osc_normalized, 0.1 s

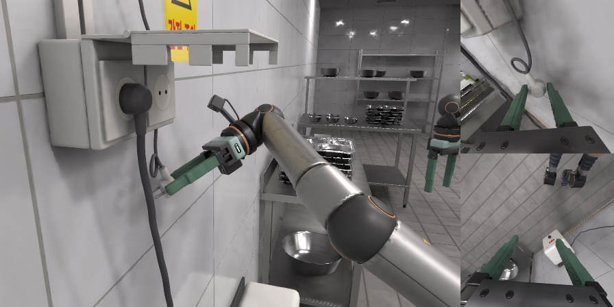R 484 -232 1152, 0 0 -100, 0 100 0, 80. L 497 570 1288, -5 91 -40, 98 -3 -20, 40. Camera -30 747 1494, 84 -47 -26, -49 -87 1

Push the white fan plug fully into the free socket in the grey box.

[0.000, 0.000, 0.000, 0.000, 0.000, 0.000, -1.00, 0.000, 0.001, -0.002, 0.000, 0.000, 0.000, 0.89]
